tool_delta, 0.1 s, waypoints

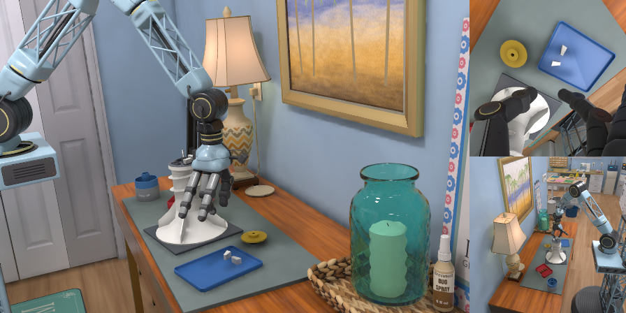R -89 487 1297, -1 100 0, -49 -1 -87, 35, tips 0 -30 176, 30 125 157, 0 28 178, -30 125 157. Camera 1414, -2 26 96, 100 8 0

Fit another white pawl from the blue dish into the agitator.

R532523574501501513501t500500500i500500500m500500500r500500500
